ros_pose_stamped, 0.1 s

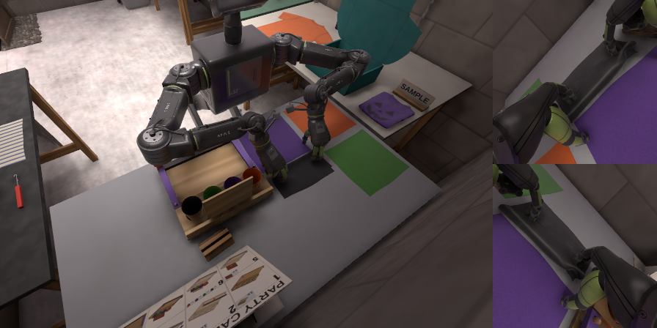R 441 -83 18, -5 0 -100, 97 24 -4, 70, tips 15 4 124, 23 89 126, 6 90 125, -10 40 66, -22 39 59. L 436 102 17, -5 0 -100, -97 24 5, 70, tips 15 -4 124, 24 -89 126, 6 -89 125, -10 -40 66, -21 -39 60. Base. Camera 758 -413 725, -47 31 -83, 53 85 1
right_pose: {position: {x: 0.4406, y: -0.0834, z: 0.0177}, orientation: {x: -0.618, y: -0.786, z: 0.013, w: 0.019}}
right_gripper: {position: 0.0701}
right_thumb: {thumb_x: 0.0148, thumb_y: 0.0044, thumb_z: 0.1245}
right_index: {index_x: 0.0235, index_y: 0.0894, index_z: 0.1255}
right_middle: {middle_x: 0.0065, middle_y: 0.0895, middle_z: 0.1252}
right_ring: {ring_x: -0.0097, ring_y: 0.0399, ring_z: 0.0659}
right_little: {little_x: -0.0217, little_y: 0.0390, little_z: 0.0595}
left_pose: {position: {x: 0.4365, y: 0.1016, z: 0.0174}, orientation: {x: 0.615, y: -0.788, z: -0.014, w: 0.019}}
left_gripper: {position: 0.0698}
left_thumb: {thumb_x: 0.0148, thumb_y: -0.0042, thumb_z: 0.1244}
left_index: {index_x: 0.0241, index_y: -0.0893, index_z: 0.1255}
left_middle: {middle_x: 0.0060, middle_y: -0.0886, middle_z: 0.1253}
left_ring: {ring_x: -0.0098, ring_y: -0.0405, ring_z: 0.0660}
left_little: {little_x: -0.0211, little_y: -0.0389, little_z: 0.0598}
base: {forward: 0.0000, left: 0.0000, turn_left: 0.000}

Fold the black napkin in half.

right_pose: {position: {x: 0.4386, y: -0.0826, z: 0.0172}, orientation: {x: -0.618, y: -0.786, z: 0.014, w: 0.020}}
right_gripper: {position: 0.0700}
right_thumb: {thumb_x: 0.0148, thumb_y: 0.0045, thumb_z: 0.1245}
right_index: {index_x: 0.0234, index_y: 0.0896, index_z: 0.1255}
right_middle: {middle_x: 0.0064, middle_y: 0.0885, middle_z: 0.1254}
right_ring: {ring_x: -0.0098, ring_y: 0.0398, ring_z: 0.0659}
right_little: {little_x: -0.0215, little_y: 0.0389, little_z: 0.0595}
left_pose: {position: {x: 0.4344, y: 0.1017, z: 0.0163}, orientation: {x: 0.615, y: -0.788, z: -0.015, w: 0.021}}
left_gripper: {position: 0.0689}
left_thumb: {thumb_x: 0.0149, thumb_y: -0.0046, thumb_z: 0.1243}
left_index: {index_x: 0.0241, index_y: -0.0894, index_z: 0.1255}
left_middle: {middle_x: 0.0058, middle_y: -0.0868, middle_z: 0.1254}
left_ring: {ring_x: -0.0098, ring_y: -0.0406, ring_z: 0.0660}
left_little: {little_x: -0.0209, little_y: -0.0388, little_z: 0.0598}
base: {forward: 0.0000, left: 0.0002, turn_left: 0.000}
